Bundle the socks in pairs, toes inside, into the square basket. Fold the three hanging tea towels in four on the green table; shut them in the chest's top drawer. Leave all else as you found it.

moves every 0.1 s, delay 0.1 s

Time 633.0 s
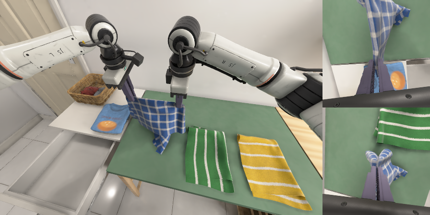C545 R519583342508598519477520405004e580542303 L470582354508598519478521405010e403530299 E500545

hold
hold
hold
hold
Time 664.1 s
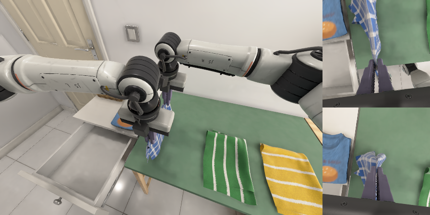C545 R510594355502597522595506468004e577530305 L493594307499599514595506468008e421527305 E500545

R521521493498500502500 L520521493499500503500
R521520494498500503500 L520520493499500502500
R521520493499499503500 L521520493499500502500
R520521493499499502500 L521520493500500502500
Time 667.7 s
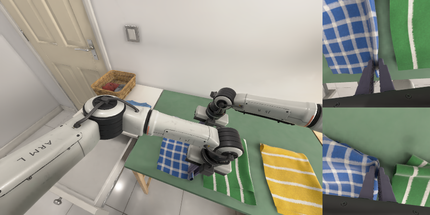C545 R549632342490599512594513469010e610548287 L532632293487599504594514468012e466550301 E500545

R471480508498495496500 L478481494499495496500
R470480509497495496525 L478480493499495496528
R472481508497495496500e469487521 L479481492498495496500
R475483507498496497500e472489517 L481483493498496497500
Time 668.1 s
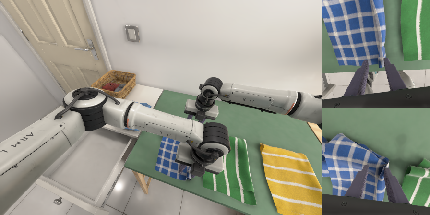C545 R537623346495600508597507476040e598544296 L523623290494600503597507475040e452547306 E500545

R485490504499498498500 L489490496499497498500
L497498499500499500500
R501500500
L500500500
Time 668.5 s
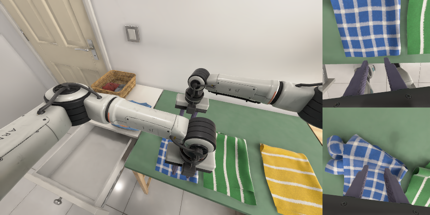C545 R531620347497600506598504478040e593543299 L519620289496600501598504478040e449546306 E500545

hold
B500500497
B500500492
B500500486
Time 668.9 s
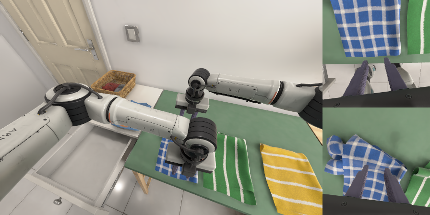C545 R532620347497600506598504478040e594543298 L519620289496600501597504478040e449546307 E500545

B500500480
B500500474
R501500500 L501500500 B500500468
B500500463
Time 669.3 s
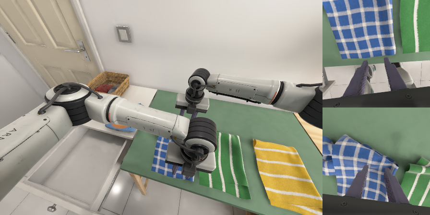C545 R532620347497600506598504478040e595543297 L519620289496600501597504478040e450546307 E500545

B500500458
B500500453
B500500448
B500500444
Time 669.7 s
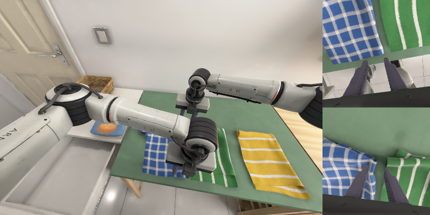C545 R532620347497600506598504478040e596543296 L519620289496600501597504478040e451546307 E500545

B500500440
B500500436
R501500500 B500500432
B500500429
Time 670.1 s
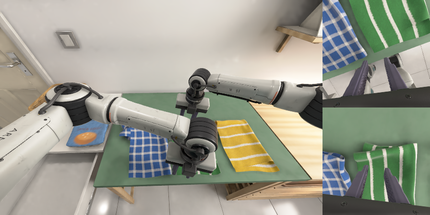C545 R532620347497600506598505478040e596543296 L519620289496600501597504478040e452546308 E500545

B500500426
R500500499 B500500423
B500500421
B500500420
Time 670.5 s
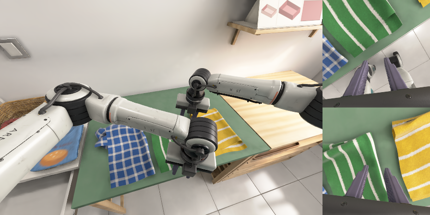C545 R532620347497600506598505478040e597543295 L519620289496600501597504478040e452546308 E500545

R500500500 B500500419
B500500418
L501500500 B500500417
B500500417
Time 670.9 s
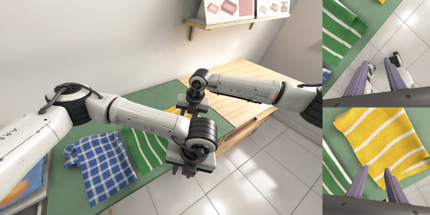C545 R532620347497600506598505478040e597543295 L519620289496600501597504478040e452546308 E500545

B500500417
B500500418
B500500419
B500500421
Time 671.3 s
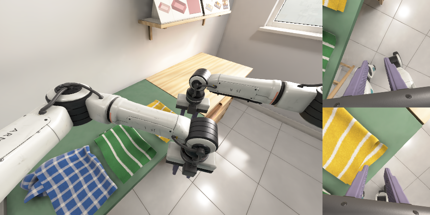C545 R532620347497600506598505478040e597543295 L519620289496600501597504478040e452546308 E500545

B500500423
B500500425
B500500428
B500500432
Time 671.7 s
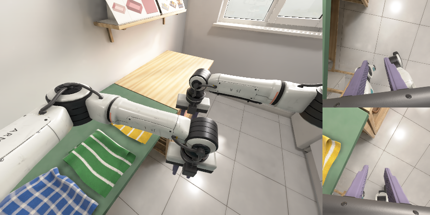C545 R532620347497600506598505478040e596543296 L519620289496600501597504478040e452546308 E500545

B500500435
L499500500 B500500438
B500500443
R499500500 B500500448
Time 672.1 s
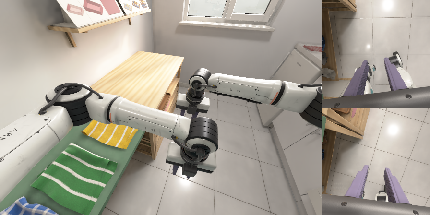C545 R532620347497600506598505478040e596543296 L519620289496600501597504478040e451546307 E500545

B500500452
B500500456
B500500462
B500500468
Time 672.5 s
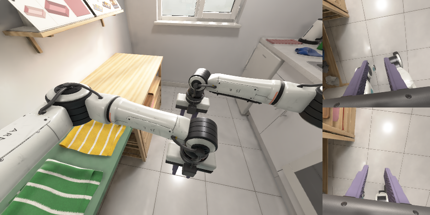C545 R532620347497600506598505478040e595543297 L519620289496600501597504478040e450546307 E500545

B500500473
B500500478
B500500484
R499500501 L499500500 B500500490
